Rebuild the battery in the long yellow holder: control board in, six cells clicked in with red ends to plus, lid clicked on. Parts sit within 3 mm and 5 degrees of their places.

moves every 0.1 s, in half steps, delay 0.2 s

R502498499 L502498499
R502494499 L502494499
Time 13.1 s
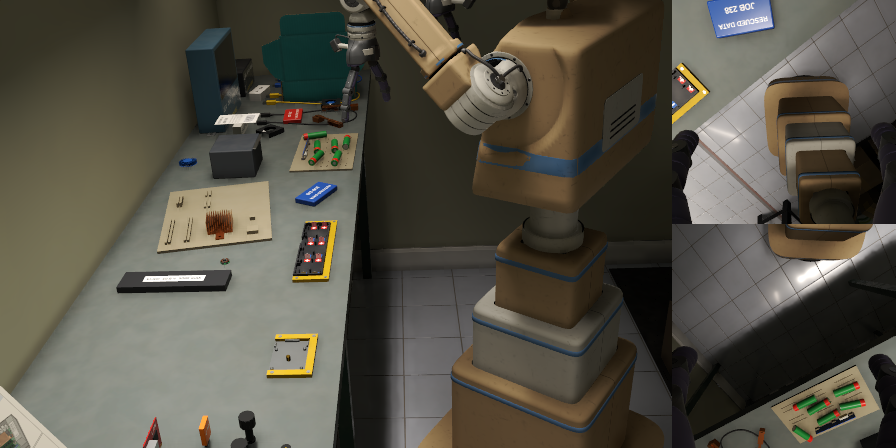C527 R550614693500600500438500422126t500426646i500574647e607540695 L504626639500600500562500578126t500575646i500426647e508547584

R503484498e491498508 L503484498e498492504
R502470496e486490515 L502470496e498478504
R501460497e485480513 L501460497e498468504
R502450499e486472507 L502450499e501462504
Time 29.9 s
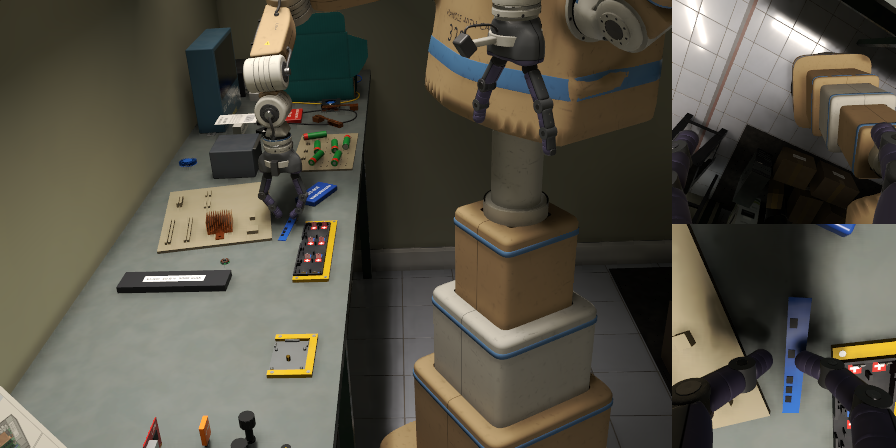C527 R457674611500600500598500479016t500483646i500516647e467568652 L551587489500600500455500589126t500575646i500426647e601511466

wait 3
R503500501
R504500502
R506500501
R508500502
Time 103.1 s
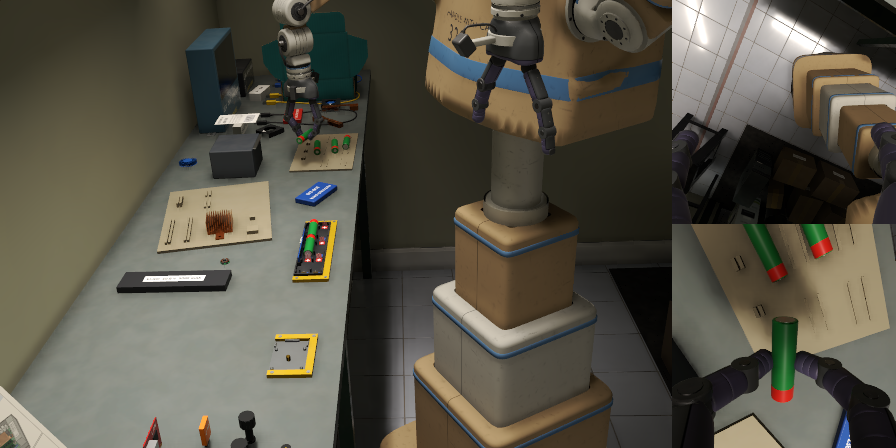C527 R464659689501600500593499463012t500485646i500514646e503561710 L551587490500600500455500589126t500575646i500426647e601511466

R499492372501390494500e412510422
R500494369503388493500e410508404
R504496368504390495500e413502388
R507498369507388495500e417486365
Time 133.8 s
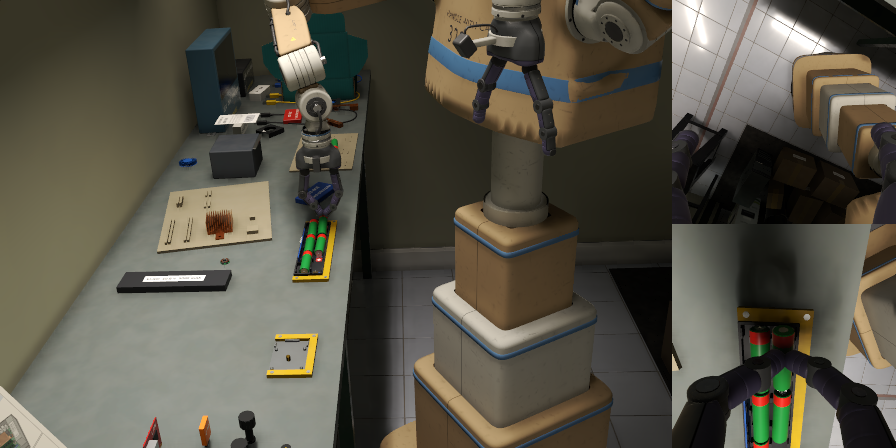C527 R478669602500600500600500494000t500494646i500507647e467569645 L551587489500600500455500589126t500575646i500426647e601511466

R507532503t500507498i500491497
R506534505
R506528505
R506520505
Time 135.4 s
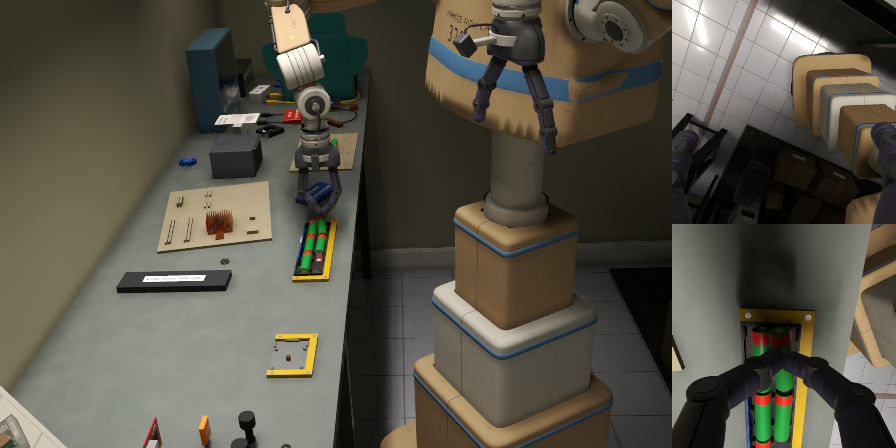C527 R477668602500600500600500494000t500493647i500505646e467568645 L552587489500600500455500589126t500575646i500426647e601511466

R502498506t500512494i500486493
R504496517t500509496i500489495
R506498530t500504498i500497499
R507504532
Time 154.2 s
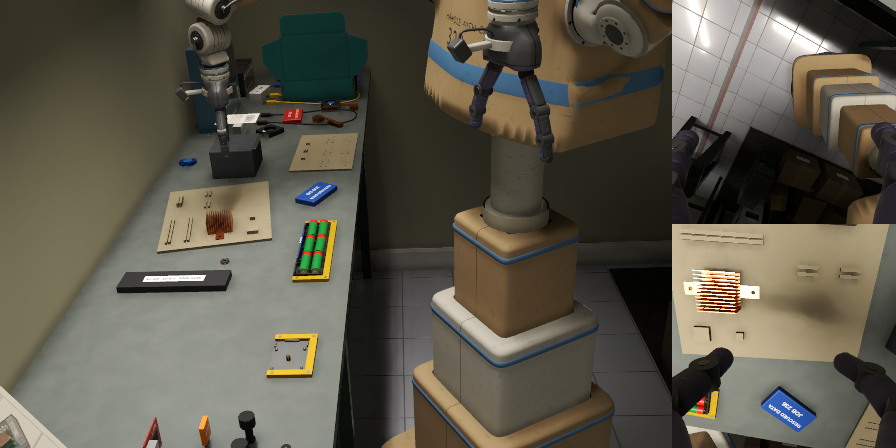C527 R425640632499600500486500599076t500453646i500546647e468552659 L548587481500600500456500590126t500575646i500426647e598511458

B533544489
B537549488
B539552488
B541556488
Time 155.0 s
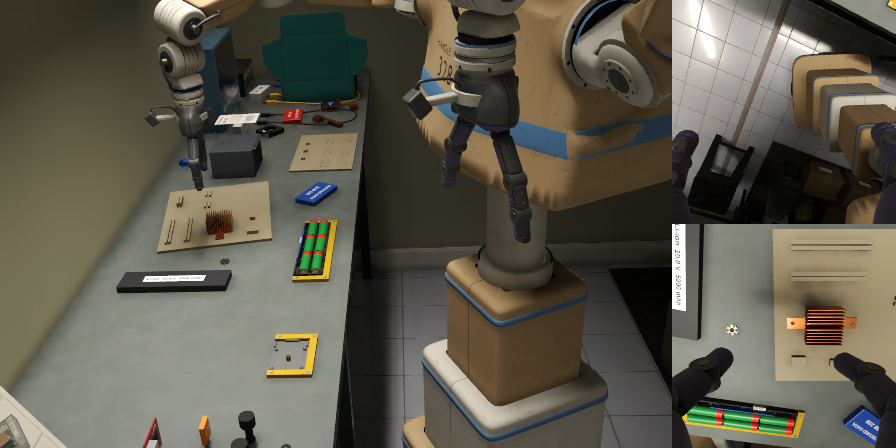C527 R418640591499600500493500600076t500453646i500546647e464552618 L532587432500600500462500593126t500575646i500426647e581511409

B541555487
B538551489
B536547490
B532543490
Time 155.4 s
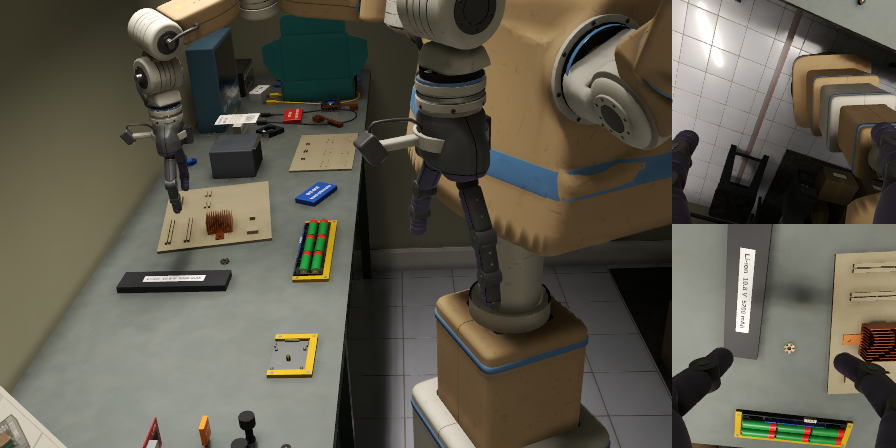C527 R413640567500600500496500600076t500453646i500546647e459552593 L520587405500600500466500594126t500575646i500426647e568511379

B529540490
B525534492
B521527494
B516521495
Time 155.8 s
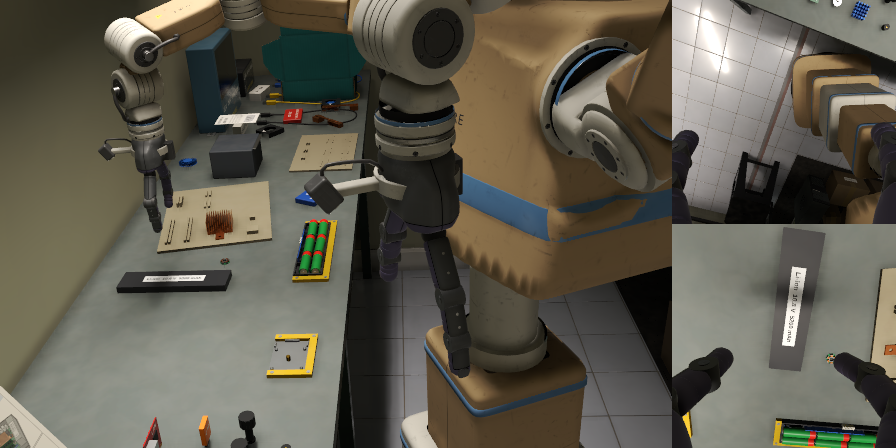C527 R408640550499600500499500600076t500453646i500546647e455552573 L511587384500600500468500595126t500575646i500426647e558511356

B510514497
B505508499
hold
hold
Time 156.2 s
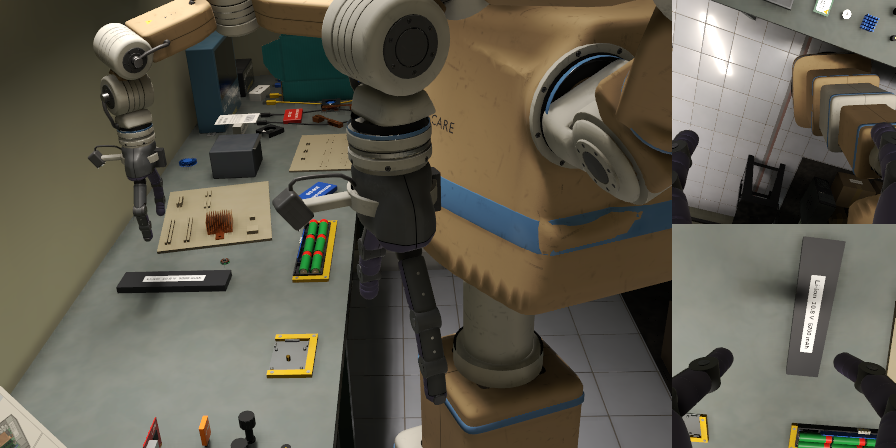C527 R406640544500600500501500600076t500453646i500546647e453552562 L507587377501600500470500595126t500575646i500426647e552512344

hold
hold
hold
hold
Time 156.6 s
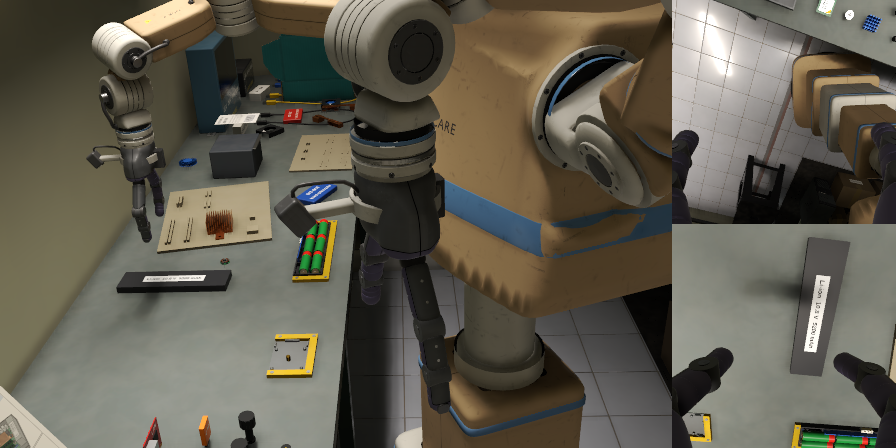C527 R406640543499600500500500600076t500453646i500546647e452551561 L507587376500600500470500595126t500575646i500426647e552512343

hold
hold
R498518508500502500500
R498540521
R497564534500504500500
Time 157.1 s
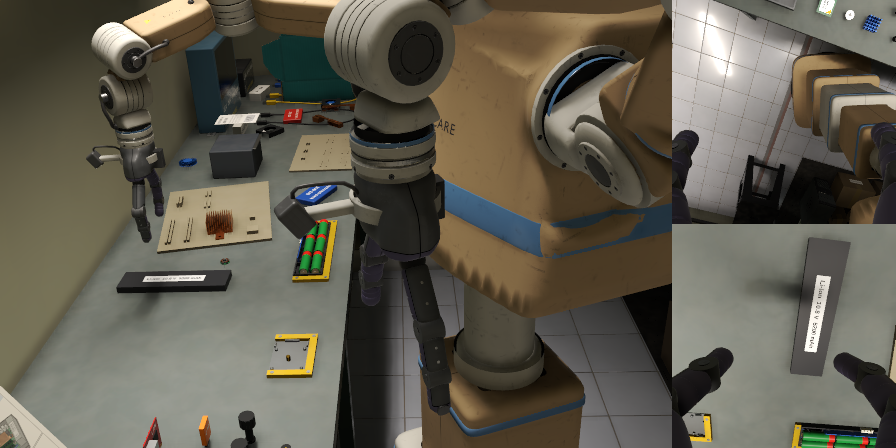C527 R406640543499600500500500600076t500453646i500546647e452551561 L507587376500600500470500595126t500575646i500426647e553512343

R495580542500506500500
R495586542500508500500
R496586537500508500500
R498574521
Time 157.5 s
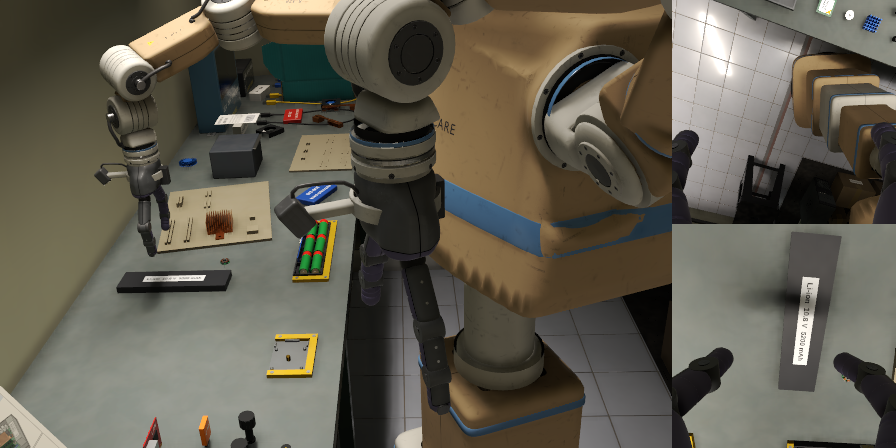C527 R406653550500600500503500600076t500453646i500546647e452559562 L507587376500600500470500595126t500575646i500426647e553512343

R500552507
R501526502
hold
hold
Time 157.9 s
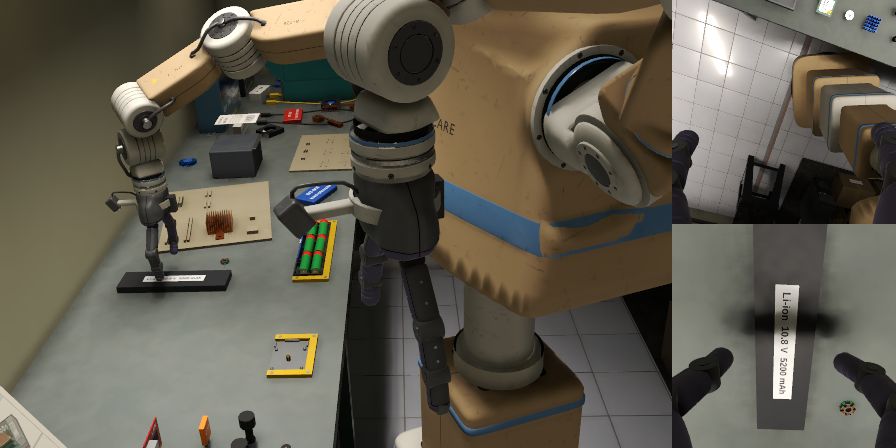C527 R405668555500600500507500600076t500453646i500546647e451569558 L507587376500600500470500595126t500575646i500426647e553512343

hold
hold
hold
R499500496
hold
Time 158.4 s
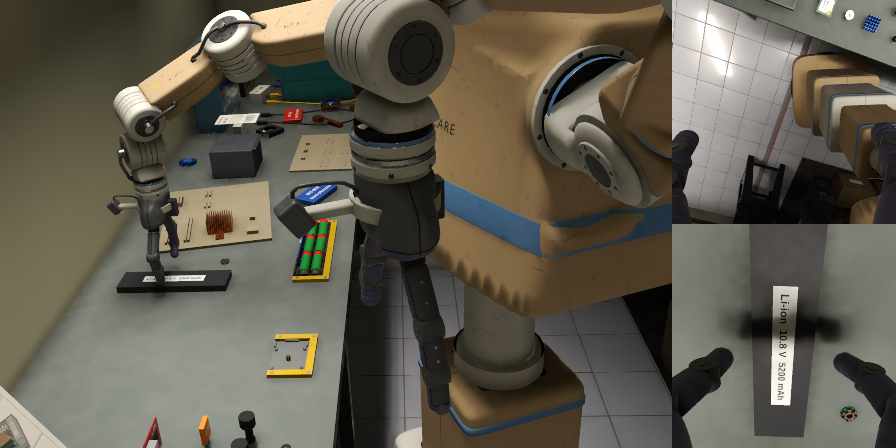C527 R405669556500600500507500600076t500453646i500546647e452570558 L507587376500600500470500595126t500575646i500426647e553512343

R501500494
hold
hold
R511512498t500504500i500495500
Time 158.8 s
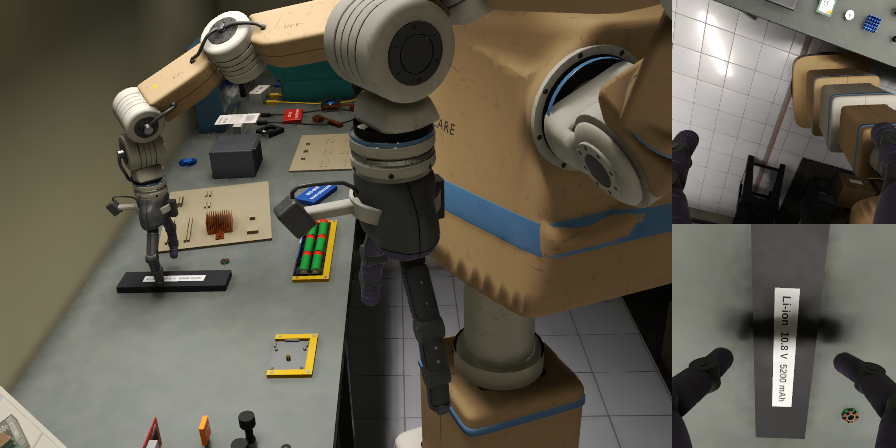C527 R404669555500600500507500600076t500453646i500546647e451570557 L507587376500600500470500595126t500575646i500426647e553512343

R515524497
R515532497i500495500
R509534499t500504500i500495500
R503524498t500504500i500495500
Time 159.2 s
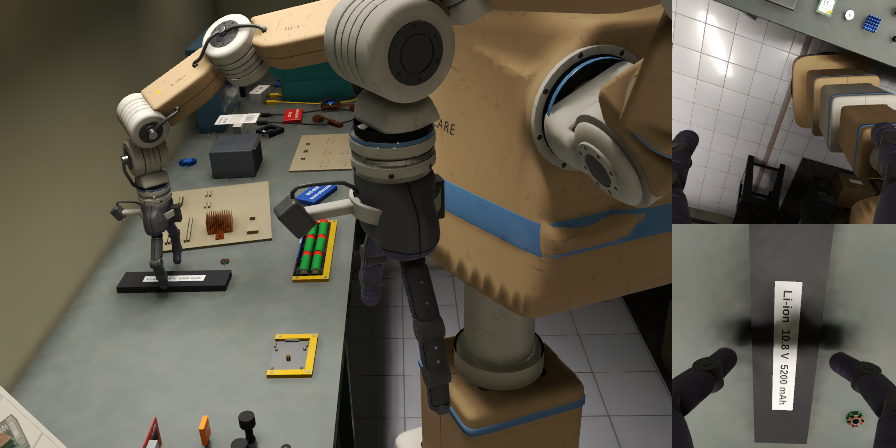C527 R406673555500600500507500600069t500456646i500542647e452571558 L507587376500600500470500595126t500575646i500426647e553512343

Rt500505500i500495500
R502500496t500505500i500495500
Rt500505500i500495500
Rt500505500i500495500
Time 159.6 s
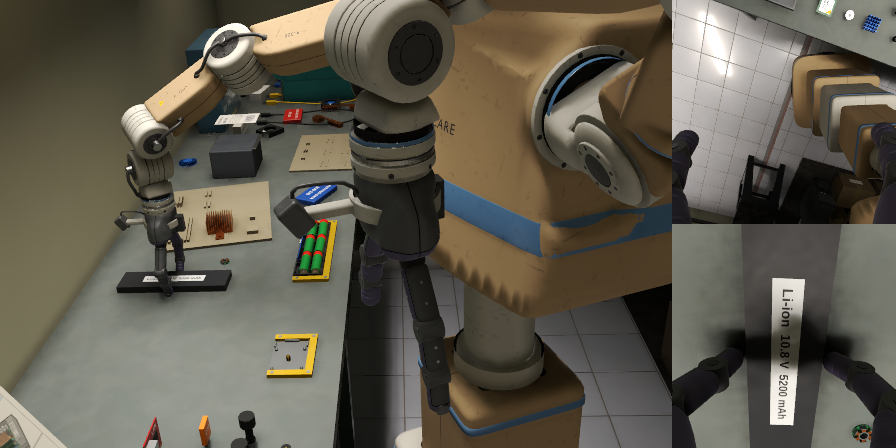C527 R407677555500600500507500600059t500461646i500537647e452575556 L507587376500600500470500595126t500575646i500426647e553512343

Rt500505500i500495500
Rt500505499i500491499
R503496498t500515496i500476494
R503478498t500525492i500462486
R502458499500504500500t500527491i500460484
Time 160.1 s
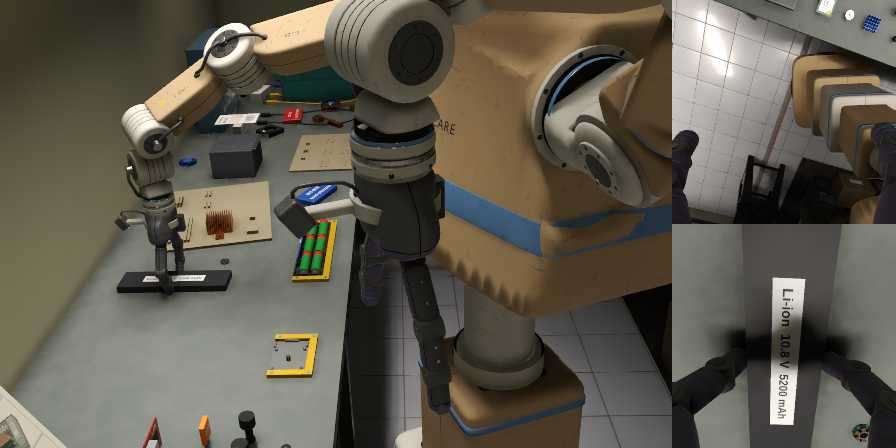C527 R407677555500600500507500600052t500466646i500534647e452575557 L507587376500600500470500595126t500575646i500426647e553512343

R506446498500516500500t500529490i500459483
R516446501500532500500
R530454508501562497500t500528491
R541464513499588498500
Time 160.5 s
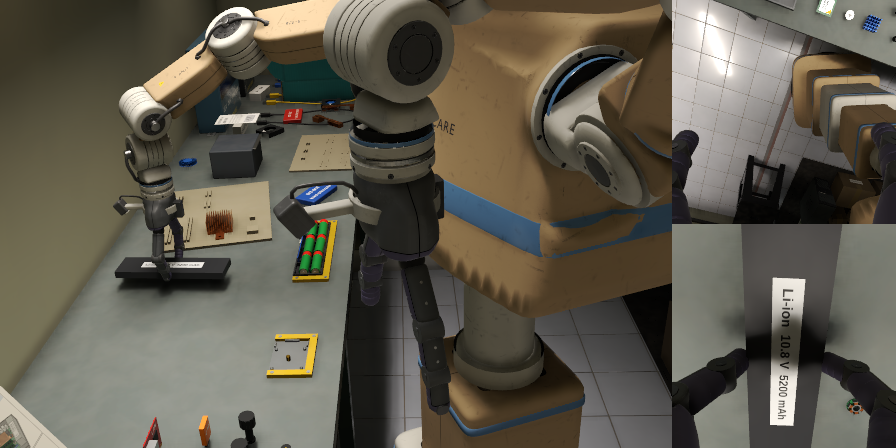C527 R408668555499600500515500599049t500467646i500533646e453569561 L507587376500600500470500595126t500575646i500426647e553512343

R549474515500604500500
R553482517500610500500
R553486517499612498500
R555488516499614498500
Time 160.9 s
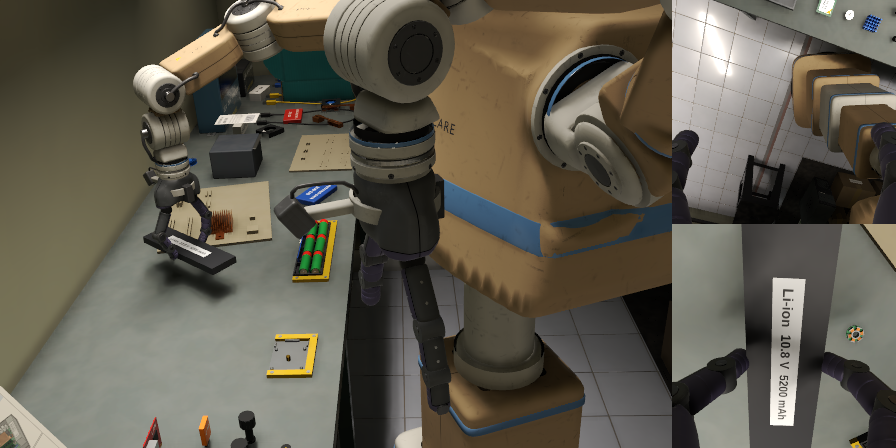C527 R416661559499600500572501569049t500467646i500533646e459565574 L507587376500600500470500595126t500575646i500426647e553512343

R553490517501612497500
R553492517499614498500
R555494516499614498500
R553494517499612498500
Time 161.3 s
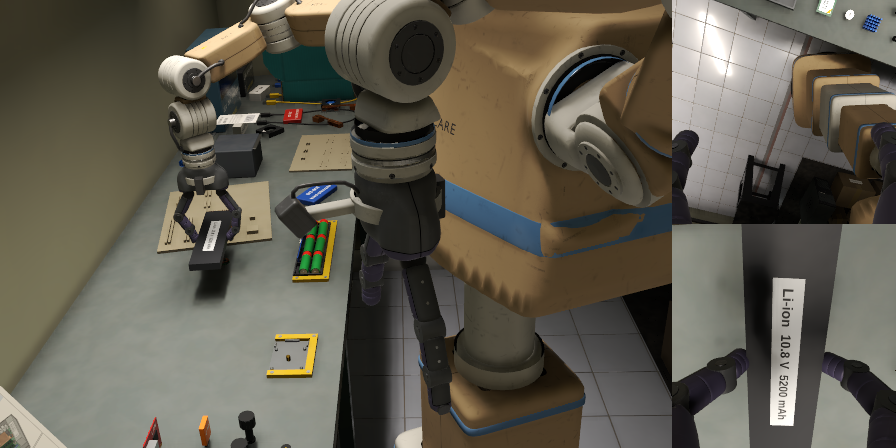C527 R428659564500600500600500492049t500467646i500533646e468566584 L507587376500600500470500595126t500575646i500426647e553512343

R553496517499614498500
R556500518499616498500
R555502516499614498500
R553502517499616498500
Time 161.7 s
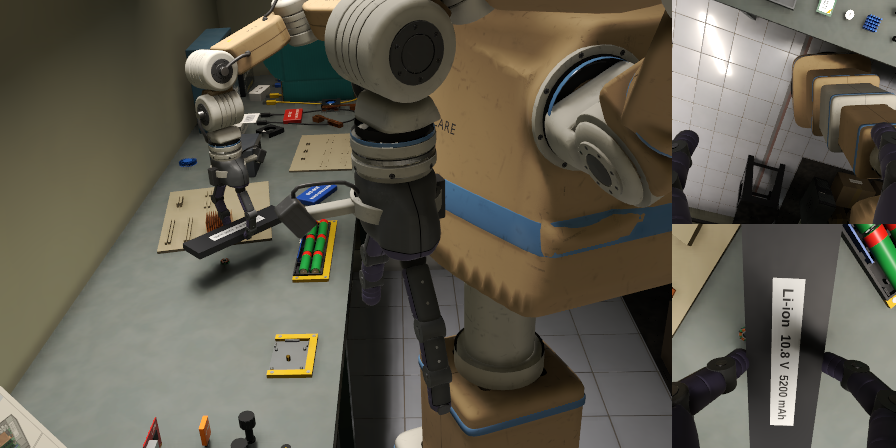C527 R440658568499600500561500421049t500467646i500533646e477565592 L507587376500600500470500595126t500575646i500426647e553512343

R554504519501616497500
R553506517499612498500
R553508517500614500500
R553508517500614500500
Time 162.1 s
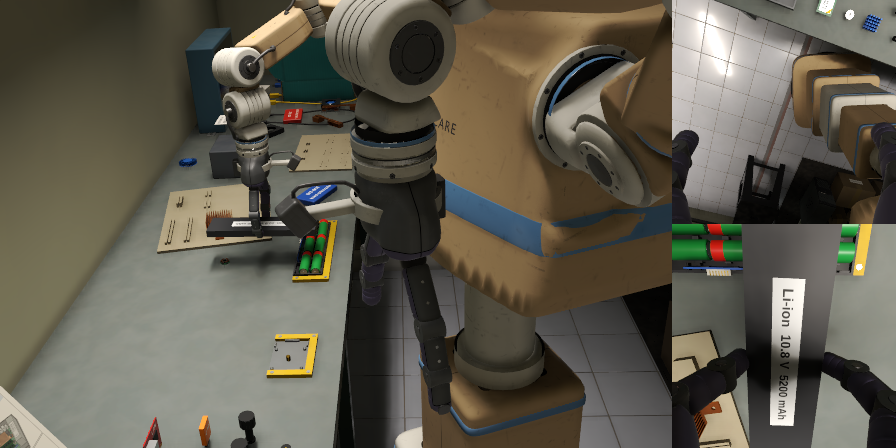C527 R451659572500600500481500402049t500467646i500533646e486563598 L507587376500600500470500595126t500575646i500426647e552512343

R553510517499612498500
R552514515499612498500e543490514 Le491492508
R550520516500606500500
R545524513500592500500
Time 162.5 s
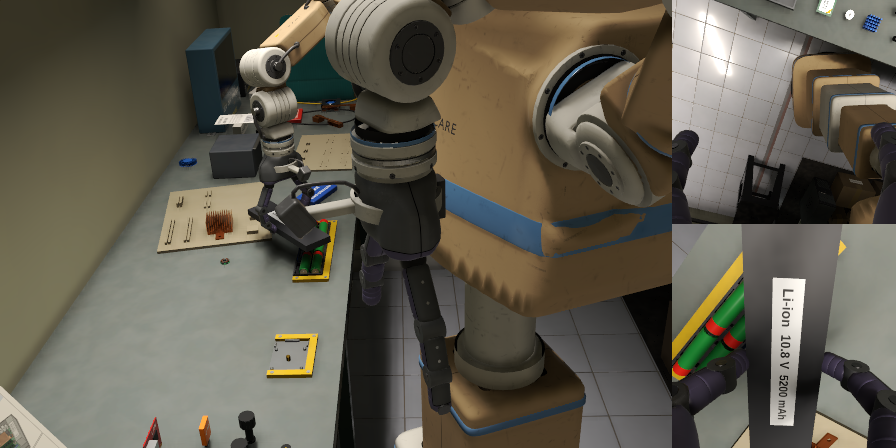C527 R463662577500600500415500448049t500467646i500533646e495560602 L507587376500600500470500595126t500575646i500426647e552512343

R533532509499562498500
R516538501500534500500
R504524499
R501506497500504500500
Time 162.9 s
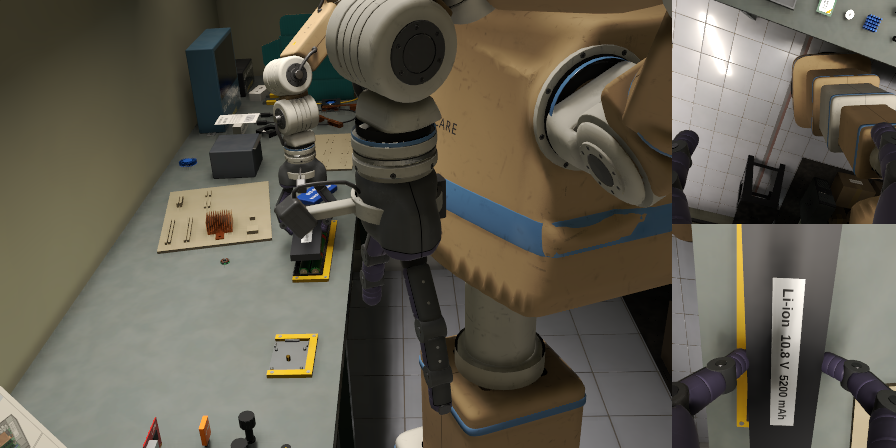C527 R471668580500600500400500502049t500467646i500533646e501559603 L507587376500600500470500595126t500575646i500426647e552513343

hold
R501498497
hold
R502502496502498499500
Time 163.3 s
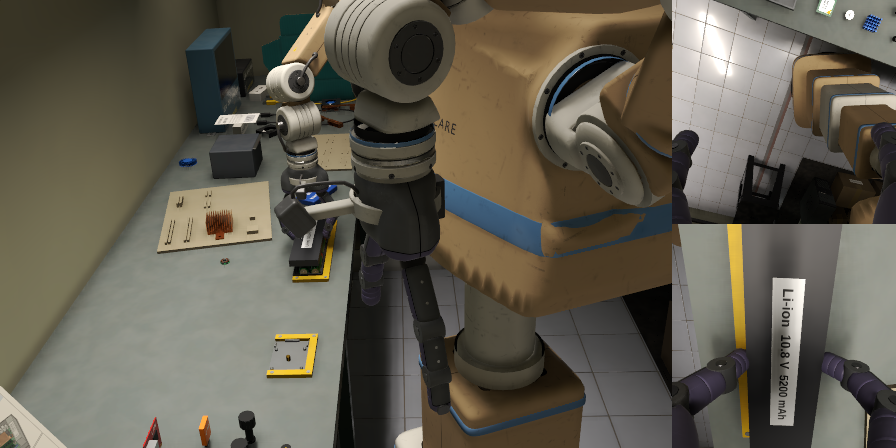C527 R472670580500600500400500506049t500467646i500533646e499560603 L507587376500600500470500595126t500575646i500426647e552513343

R505504494
R505508494499498498500
R502508496
R498510497
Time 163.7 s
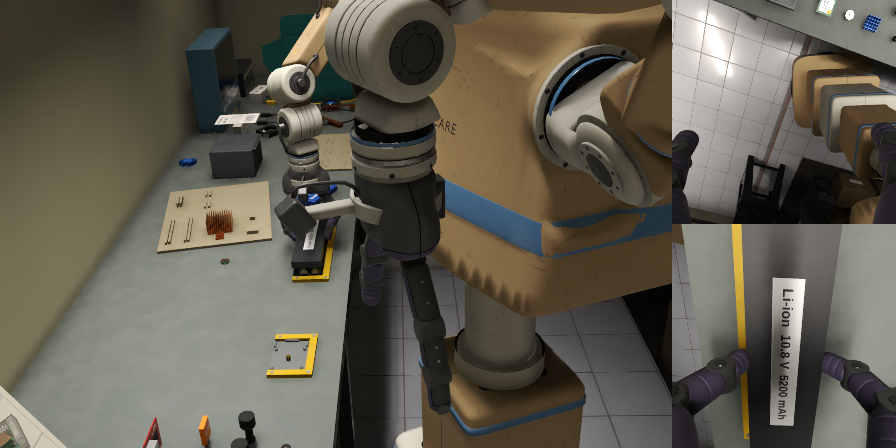C527 R473671580500600500400500505049t500467646i500533646e499560603 L507587376500600500470500595126t500575646i500426647e552512343

R498510497
R499508496
R499504496
hold
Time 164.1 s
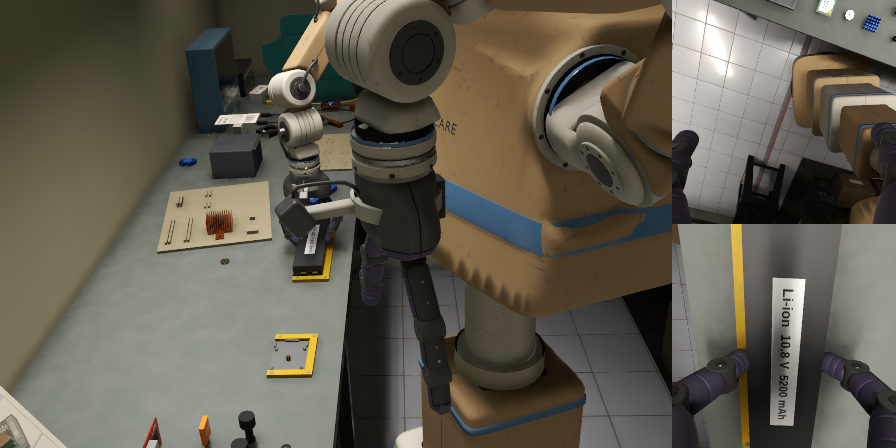C527 R473674580501600500400501505049t500467646i500533646e498561603 L507587376500600500470500595126t500575646i500426647e552512343

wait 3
R498500497
hold
hold
R499502498
R501504497
R501508497
R501514497
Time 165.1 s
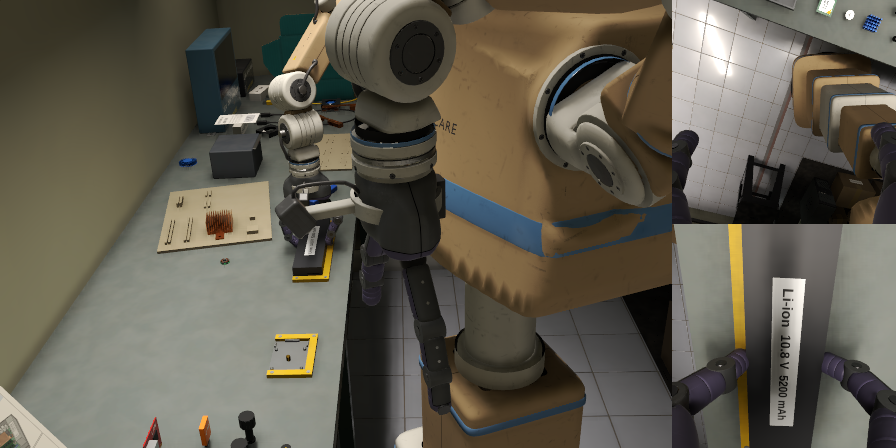C527 R473674580500600500400500505049t500467646i500533646e497561602 L507587376500600500470500595126t500575646i500426647e552512343

R501516497
R501518497
hold
hold
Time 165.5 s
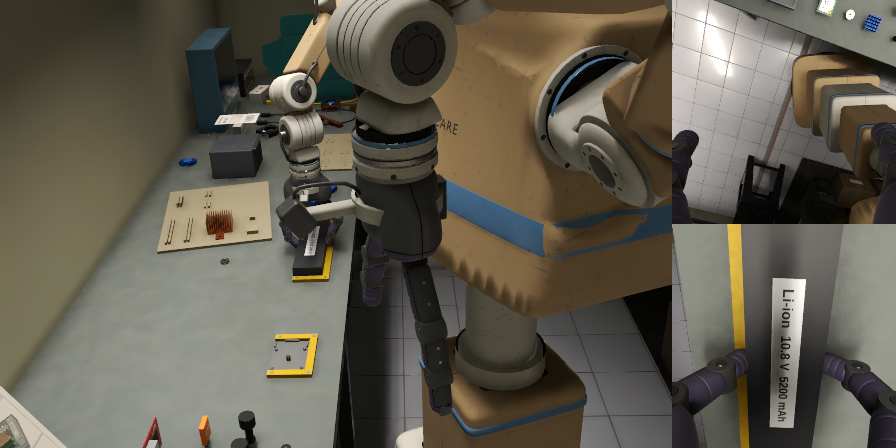C527 R473675580500600500400500505049t500468645i500533645e497561602 L507587376500600500470500595126t500575646i500426647e552512343

R499508496
R499502496
R499500496
R499496496
hold
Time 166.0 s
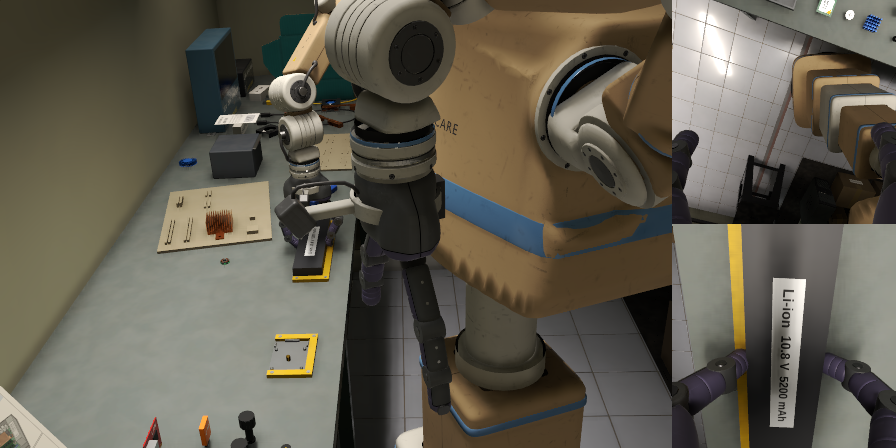C527 R473675580501600500400501505049t500468645i500533645e497561602 L507587376500600500470500595126t500575646i500426647e552512343

hold
R501496497t500522494i500468491
R501494497t500507498i500489498
R498490497t500499500i500501500
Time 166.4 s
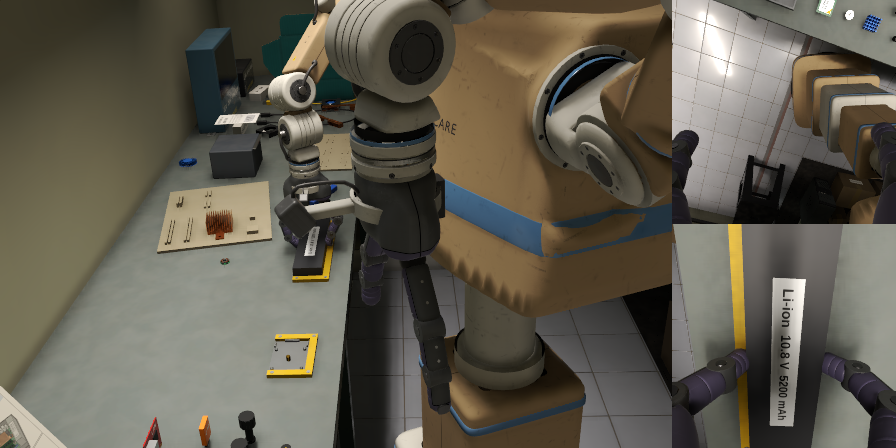C527 R473674580501600500400501505049t500467645i500533646e497561602 L507587376500600500470500595126t500575646i500426647e552513343

R498480497t500497500i500502500
R499460496t500495500i500504500
R499442496t500488500i500511500
R498424497i500509500
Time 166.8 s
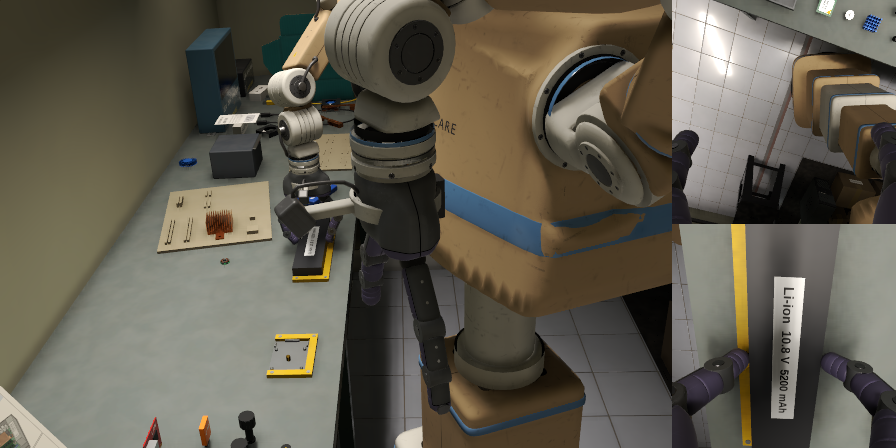C527 R473672580501600500400501505054t500465646i500536646e498560603 L507587376500600500470500595126t500575646i500426647e552513343

R498414497t500494500e544482508
R498410497i500502500e546486507
R499418496
R499432496
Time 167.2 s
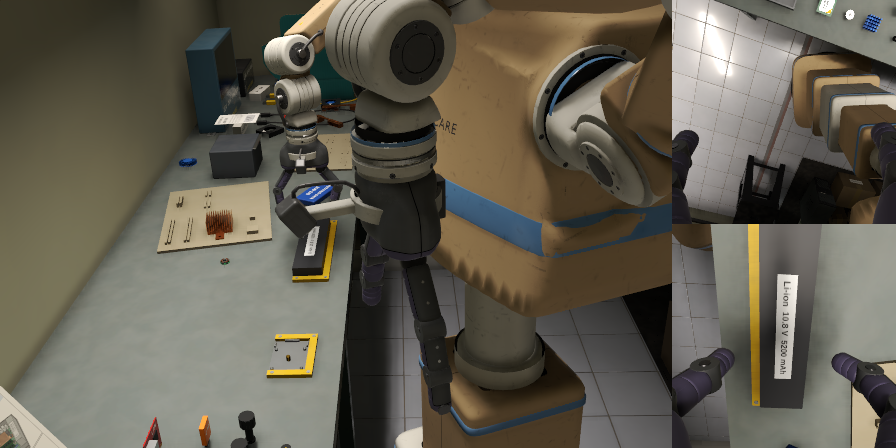C527 R473655580500600499400500505074t500454646i500545646e507556605 L507587376500600500470500595126t500575646i500426647e552512343

R499450496e514482500
R498470497e506484498
hold
hold
